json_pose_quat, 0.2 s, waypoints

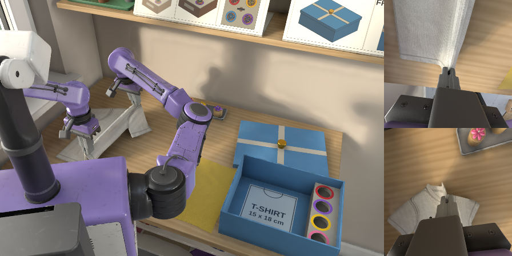R 642 -200 82, 22 -16 -96, -57 -82 0, 4. L 402 -33 82, 0 0 -100, -57 -82 0, 3. Base. Camera -447 -211 841, 76 -14 -64, -18 -98 1
{"right": {"position": [0.642, -0.200, 0.082], "rotation": [0.041, 0.945, -0.296, 0.131], "gripper": 0.004}, "left": {"position": [0.402, -0.033, 0.082], "rotation": [0.001, -0.954, 0.301, -0.001], "gripper": 0.003}, "base": [0.000, 0.000, 0.000]}

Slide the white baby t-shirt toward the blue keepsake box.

{"right": {"position": [0.652, -0.186, 0.103], "rotation": [0.050, 0.941, -0.295, 0.161], "gripper": 0.003}, "left": {"position": [0.412, -0.019, 0.103], "rotation": [0.001, -0.954, 0.301, 0.000]}}
